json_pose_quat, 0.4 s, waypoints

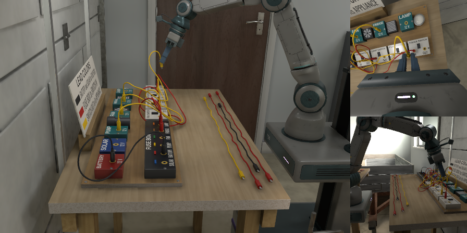R 607 -228 955, 42 5 -91, -11 -99 -11, 11. Base. Camera 672 1223 1266, -8 -93 -36, -100 7 3
{"arm": {"position": [0.607, -0.228, 0.955], "rotation": [0.042, -0.974, 0.065, -0.212], "gripper": 0.011}, "base": [0.000, 0.000, 0.000]}

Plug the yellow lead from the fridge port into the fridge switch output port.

{"arm": {"position": [0.620, -0.288, 0.893], "rotation": [0.001, -0.955, -0.002, -0.296], "gripper": 0.000}}
